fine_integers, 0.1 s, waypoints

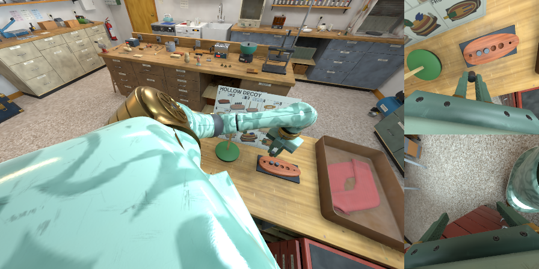R 16 -340 735, -37 -26 -89, 9 94 -31, 110. L 470 273 993, -1 1 -100, 31 -95 -1, 17. Base. Head 69 48. Camera 62 73 1484, 24 62 -75, 93 -36 0
1598,-34037,73452,-2128,-27392,4183,11000,46965,27299,99270,-30940,-4941,214,1749,0,0,0,12070,8454

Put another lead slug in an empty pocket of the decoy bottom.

1567,-34043,73414,-2141,-27461,4143,11000,49991,26384,99300,-31255,-2638,89,0,-1,-17,-5,11956,8472
